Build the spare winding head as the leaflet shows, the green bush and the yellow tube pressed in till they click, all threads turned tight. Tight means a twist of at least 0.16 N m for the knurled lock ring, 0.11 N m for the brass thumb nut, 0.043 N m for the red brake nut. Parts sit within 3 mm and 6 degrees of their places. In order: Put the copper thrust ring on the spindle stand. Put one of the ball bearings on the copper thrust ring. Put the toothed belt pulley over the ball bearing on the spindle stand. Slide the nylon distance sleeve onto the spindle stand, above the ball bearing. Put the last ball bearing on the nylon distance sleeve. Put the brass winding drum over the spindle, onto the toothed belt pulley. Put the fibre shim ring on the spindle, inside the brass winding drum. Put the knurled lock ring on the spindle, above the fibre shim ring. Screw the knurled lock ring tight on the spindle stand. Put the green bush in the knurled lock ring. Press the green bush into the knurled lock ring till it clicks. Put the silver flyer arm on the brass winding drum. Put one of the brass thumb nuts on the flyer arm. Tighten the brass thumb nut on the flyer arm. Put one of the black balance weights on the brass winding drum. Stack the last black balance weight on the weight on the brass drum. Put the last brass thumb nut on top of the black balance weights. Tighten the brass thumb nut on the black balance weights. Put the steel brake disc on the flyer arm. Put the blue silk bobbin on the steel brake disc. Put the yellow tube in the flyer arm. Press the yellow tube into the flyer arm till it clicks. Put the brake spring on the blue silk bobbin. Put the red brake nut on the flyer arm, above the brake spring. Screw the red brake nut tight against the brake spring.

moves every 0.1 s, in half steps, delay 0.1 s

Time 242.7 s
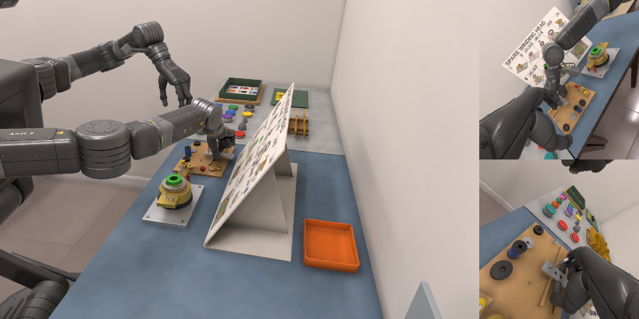C530 R487631482513599501521497598010t517529606i518565608m506544565r490541558l478541552e435578393 L451594496500600500418500558061t515491624i524415626m506415625r490460566l479460559e380573561

Rt499495500i499506500m500500502r500500501l500500501
Rt499495500m500499505r500499504
Rm500500506l501497503
Rm500500506r500498503l501498504
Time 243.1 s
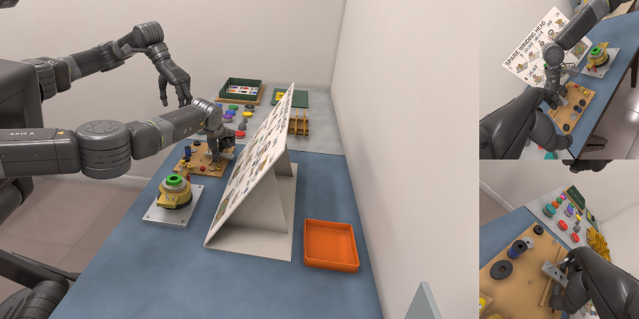C530 R487632482513599501521497598018t517524606i517570608m506544567r490541559l478541553e435578393 L451594496500600500419500558061t515491624i524415626m506415625r490460566l479460559e380573561

Ri500501500m500500504r500500502
Rm500500503r500500502l500500502
Rr500500502l500500502
Rm500500501r500500502
Rr500500502l500500502
